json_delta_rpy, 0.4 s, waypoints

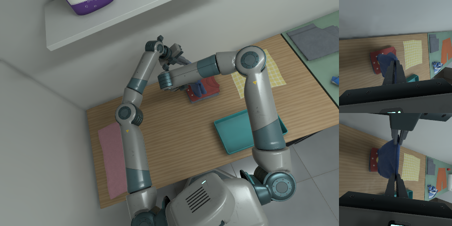R 652 -139 295, 28 -52 -81, -8 -85 52, 6. L 784 -140 296, 7 -53 -84, -2 -85 53, 7. Base. Camera 117 -20 1207, 41 7 -91, -30 -93 -20

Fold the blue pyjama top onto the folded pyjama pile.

{"right": {"position": {"x": 0.6, "y": -4.2, "z": -0.8}, "rotation": {"roll": 0.1, "pitch": 0.0, "yaw": 0.0}}, "left": {"position": {"x": 0.9, "y": -4.2, "z": -1.1}, "rotation": {"roll": 0.1, "pitch": 0.0, "yaw": 0.0}}, "base": {"forward": 11.6, "left": -76.2, "turn_left": 0.0}}
